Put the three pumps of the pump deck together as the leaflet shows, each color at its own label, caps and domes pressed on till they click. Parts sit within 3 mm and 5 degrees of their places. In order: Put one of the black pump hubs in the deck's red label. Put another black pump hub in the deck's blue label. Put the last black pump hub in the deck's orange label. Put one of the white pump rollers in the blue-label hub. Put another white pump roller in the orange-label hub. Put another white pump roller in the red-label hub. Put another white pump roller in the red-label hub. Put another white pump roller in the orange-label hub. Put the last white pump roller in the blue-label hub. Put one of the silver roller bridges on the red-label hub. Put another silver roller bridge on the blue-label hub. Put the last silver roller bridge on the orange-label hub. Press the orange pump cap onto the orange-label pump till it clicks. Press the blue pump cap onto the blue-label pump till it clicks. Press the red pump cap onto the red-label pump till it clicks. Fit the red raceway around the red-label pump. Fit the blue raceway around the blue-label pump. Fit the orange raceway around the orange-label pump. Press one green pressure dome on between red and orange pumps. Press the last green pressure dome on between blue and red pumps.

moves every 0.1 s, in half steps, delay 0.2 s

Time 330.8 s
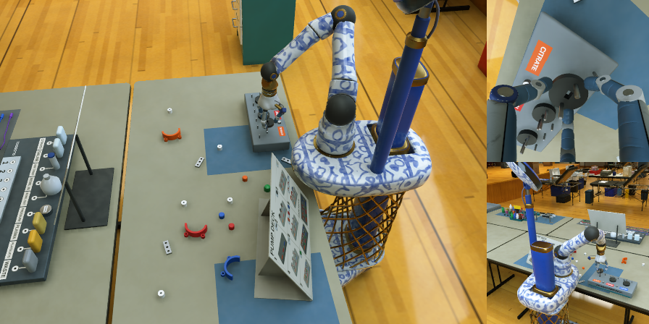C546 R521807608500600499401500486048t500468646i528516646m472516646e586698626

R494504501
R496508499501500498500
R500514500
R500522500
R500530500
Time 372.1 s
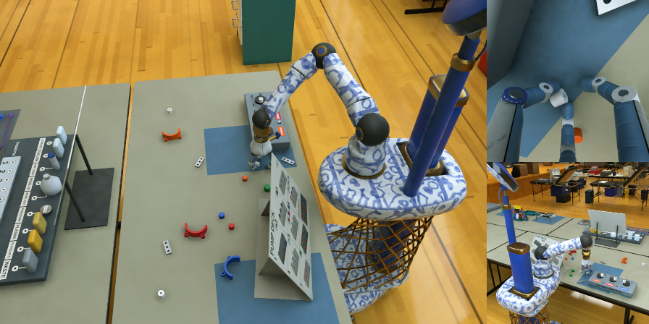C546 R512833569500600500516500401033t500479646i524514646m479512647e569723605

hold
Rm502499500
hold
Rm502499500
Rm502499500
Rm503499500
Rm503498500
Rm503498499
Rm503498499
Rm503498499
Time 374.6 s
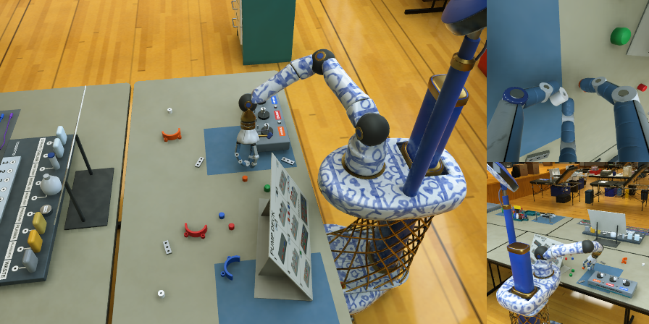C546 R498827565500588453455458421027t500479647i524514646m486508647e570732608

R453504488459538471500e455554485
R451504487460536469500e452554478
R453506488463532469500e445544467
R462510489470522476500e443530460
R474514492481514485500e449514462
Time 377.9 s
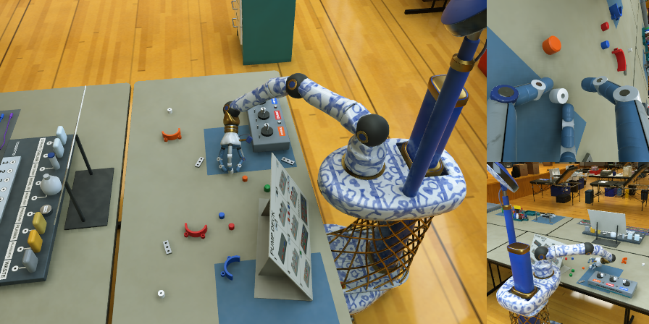C546 R481831562498557418413459474044t500469646i526515646m475514646e547749595

R501480498516500498500e517466511
R499488497532500499500t500501500e512442503
R499492497546500499500e509422494
R501492496555500496500e508414484
R500492493563500496500e499410468
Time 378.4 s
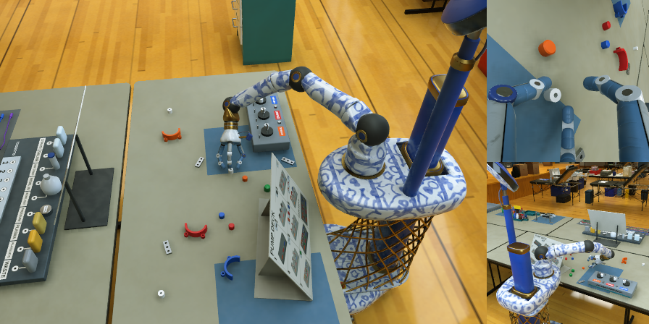C546 R481827562498566425413462469049t500467646i528516647m473516647e550742596

R500492493567500496500e487410451
R500494493566500498500e479420441
R500494493559500498500e475436436
R502494494552500498500e475456440
R501496496542500499500e479472452
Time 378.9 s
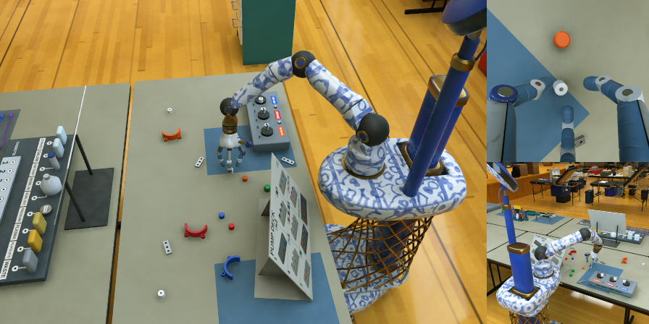C546 R481826562499596471412485454048t500468646i528516647m472516647e548720587

R498496499525500498500
hold
R500500500503500499500
hold
hold
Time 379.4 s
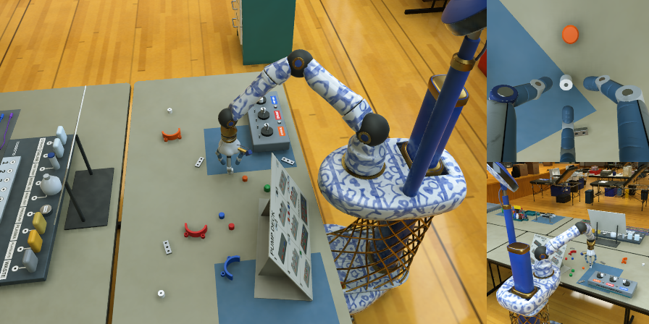C546 R481825562500600500412500452048t500468646i528516647m473516647e544713577

R502516504t500502500i498499500m503498500e500518514
R502532504t500508500i493496500m508496500e497532522
R501534506t500512500i490494500m511494500e497532519
R501526503t500512500i490494500m511494500e497524512
R502518501t500511500i490494500m505497500e500520512
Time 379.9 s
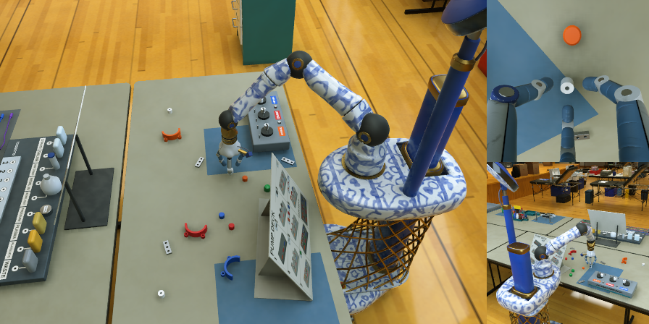C546 R481829562500600500412500452038t500473647i524514647m477513647e543718580

R500510500t500505500i495497500m505497500e501514510
R500504500t500503500i495498500m504498500e501506506
R500502500t500503498i495498497m506496497e499502502
Rt500507497i491495495m510494495e500500500
Rt500509495i488493492m513493492
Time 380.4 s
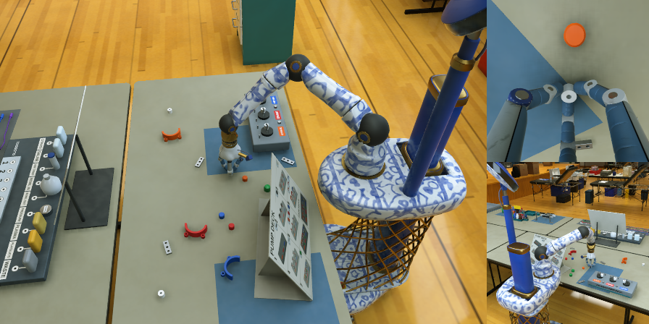C546 R481833563500600500412500452017t500484647i515509647m485509648e543721582

Ri488493493
hold
Rm511494494
R500496500
R502478504e511496512
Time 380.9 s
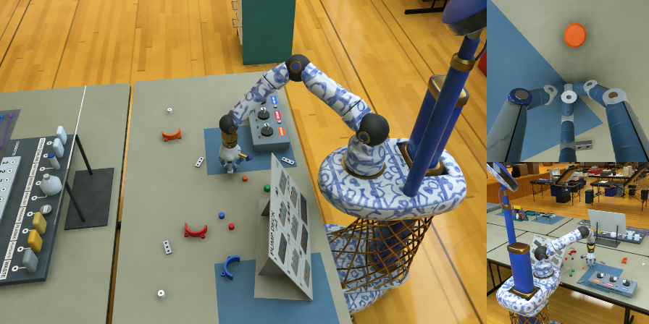C546 R481833563500600500412500452015t500486646i514508646m487507646e543721582

R508460513e525490524
R523450541500498500500t500505498i492495496m508497496
R538450570500496500500t500506498i491495496m509496496
R552456592500494500500t500507497i490494495m510495495
R557464602500494500500t500509496i488493494m512494494
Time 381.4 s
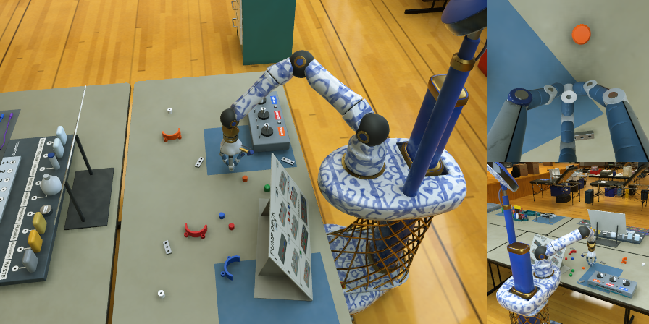C546 R484825568500600500413500451015t500485646i514508646m486508646e552716588

R556468604498494499500
R558468605499494497500t500508496
R558468605501492498500
R558468605501492498500
R556468604500494500500
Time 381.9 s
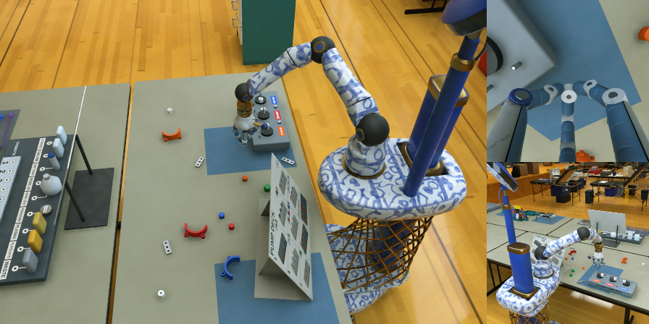C546 R497816592500600499415499447015t500485646i515508646m487507646e567712598

R559468603500494500500e560492518
R557470599
R552472592501496498500
R538482570
R524494544501498498500
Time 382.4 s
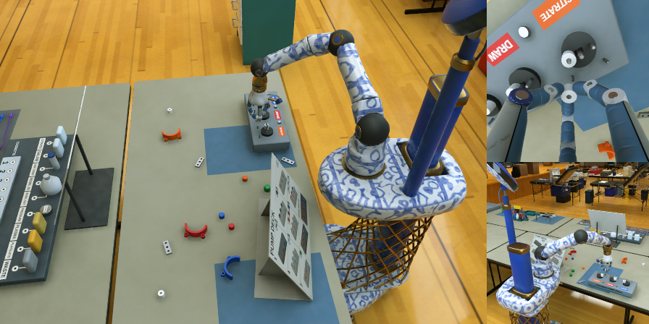C546 R512808620499600499419499442015t500486646i515508646m487507646e584710604

R513500520
R505500508
hold
hold
R499504502
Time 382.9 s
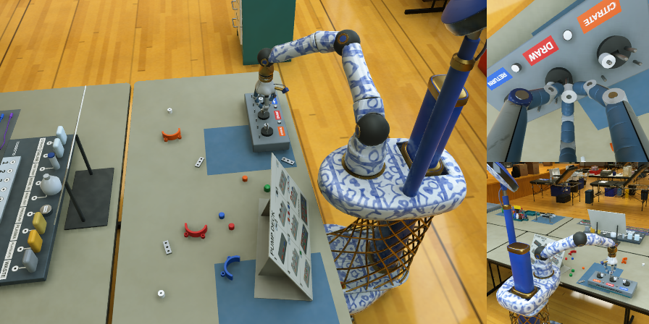C546 R518806631500600500420500440015t500486646i515508646m487508646e589711606

R498510503
R498518503
R499526502
R500530500
R500532500
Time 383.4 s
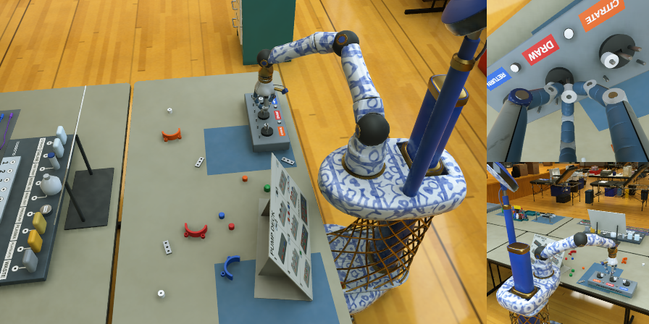C546 R518808631500600500420500440015t500486646i515508646m487508646e588713607

R500532500
R500528500
R501518498
hold
hold
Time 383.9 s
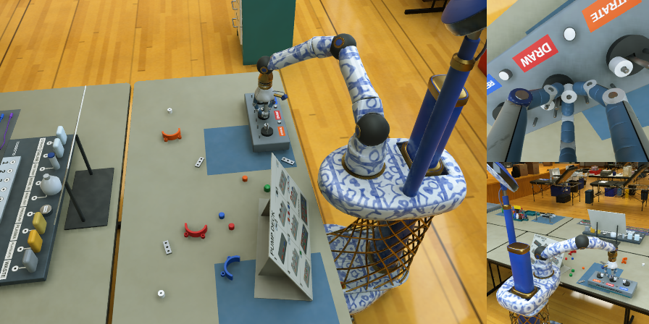C546 R518816631500600500420500440015t500486646i515508646m487507646e587717608

hold
Rt501506497i491494495m509496496
R500500500t500502499i497498499m503499499
Rt500499500i501500500m499500500
Rt500499500i501501500m499501500
Rt500498500i501501500m499501500
Rt500498500i502501500m498501500
Rt500494500i505503500m495503500
Rt500491500i507504500m492505500
hold
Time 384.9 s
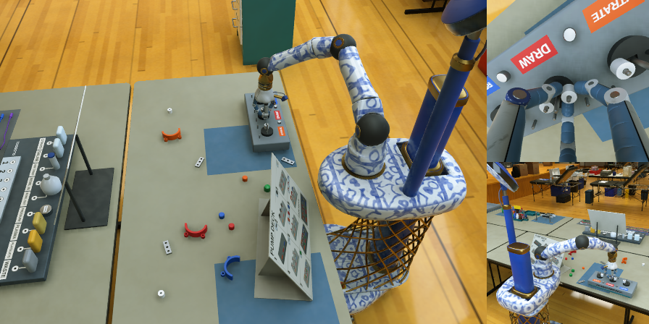C546 R518817631500600500420500440020t500483646i517509646m485509647e587717608

R500498500i502502500m497502500
R500496500t500493501i505504500m494503500
R497484498i505504500m494503500
R494462494499500502500
R481448474t500498500
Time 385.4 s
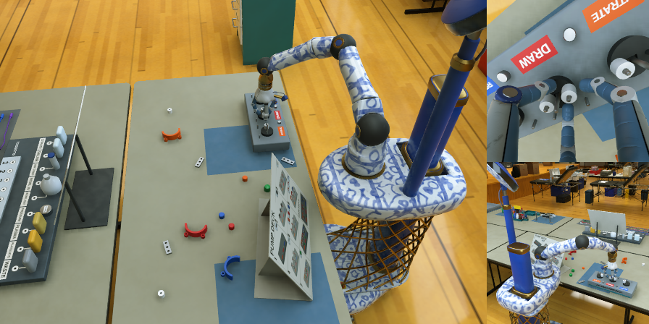C546 R518816631500600500420500440038t500473646i523513646m477514647e587717608

R458450439499500504500
R435468410499500504500
R426496394499500504500e448482473
R422514389498500506500e438492474
R420518388497500508500
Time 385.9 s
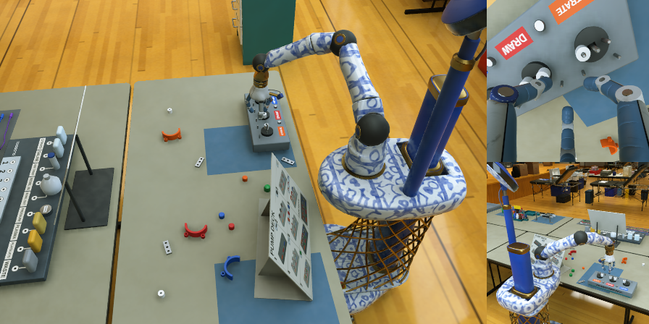C546 R510806620498600500420498440049t500468647i528516647m472516647e584710604

R422516389497500508500
R424518390499500509500
R423518387499500509500
R421518386499500509500
R422516389499500509500
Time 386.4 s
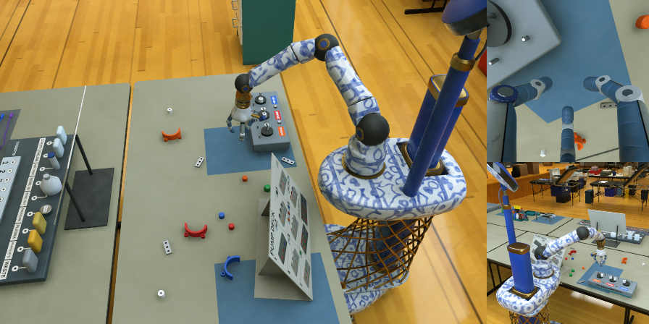C546 R489810590492600499420493441049t500468647i528516647m472516647e567711597

R422516389499500509500
R422518389499500509500
R422518389499500509500
R422518389499500509500e433528430
R424516390499500509500
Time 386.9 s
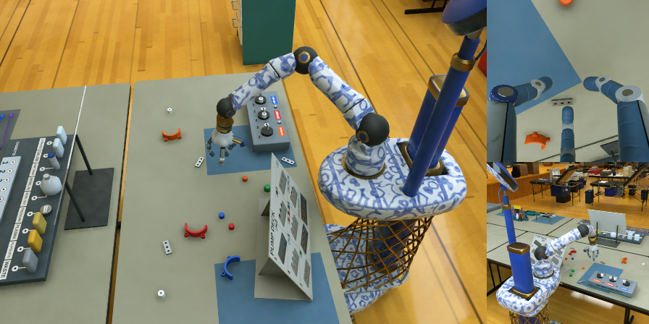C546 R468815560485599498421487441049t500468647i528516647m472516647e547716584

R422516389499500509500
R421518391499500509500
R423518392499500509500
R425518396499500509500
R435514410500500507500
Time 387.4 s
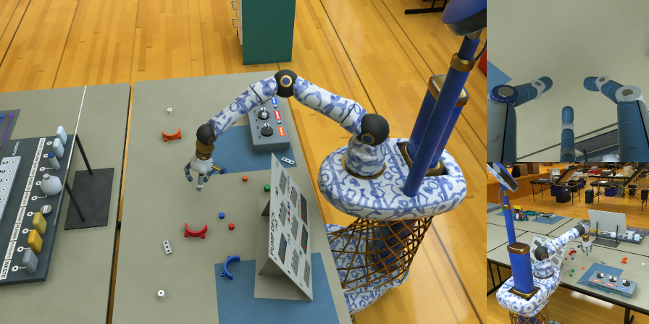C546 R448820531479598497422481441049t500468647i528516647m472516647e530727563

R450510434
R470506461
R487502487
R496500499
R499500502501500503500
